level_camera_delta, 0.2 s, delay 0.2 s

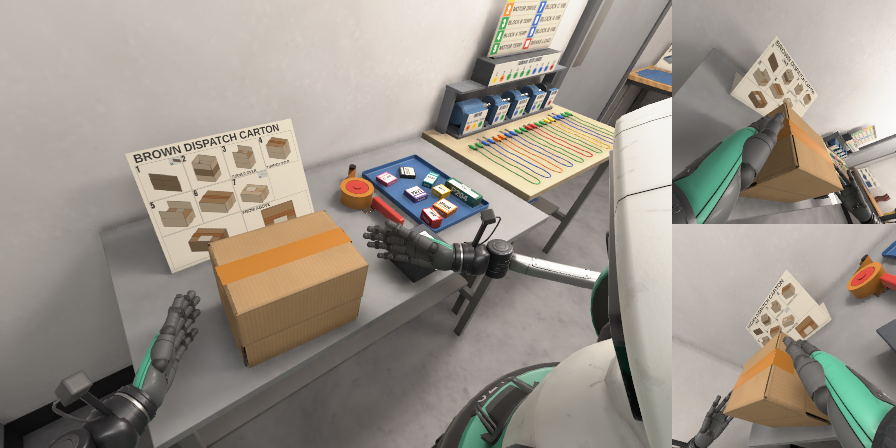R 137 505 468, -88 6 -48, -46 19 87, 29, tips 56 104 75, 27 143 97, 4 153 102, -17 145 97, -40 122 85. L -151 506 299, 85 6 52, 52 -21 -83, 30, tips 55 -104 74, 27 -144 97, 4 -153 102, -18 -145 97, -39 -123 85. Base. Camera 692, 5 66 75, 100 -7 0

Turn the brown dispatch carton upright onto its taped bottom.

R469507477491503501501t500500500i500500500m500501499r500500500l500500500 L531504522498497494499t500500501l500500500
